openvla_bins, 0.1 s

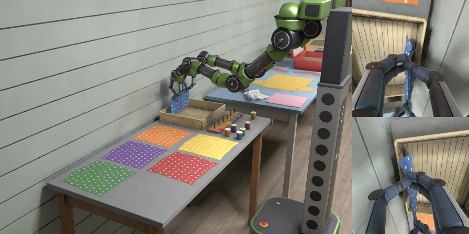R 79 -194 2625, -14 89 43, 85 33 -41, 0, tips 0 -6 140, 12 1 145, -12 3 143. L -8 -143 2488, -15 89 43, -85 -34 41, 0, tips 0 -7 139, 12 -14 145, -12 -13 144. Base. Camera 897, -1 -94 -35

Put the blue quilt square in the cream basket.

133 135 128 129 127 131 0 128 128 128 128 128 128 128 128 128 133 135 128 130 127 131 0 128 128 128 128 128 128 128 128 128 128 128 128
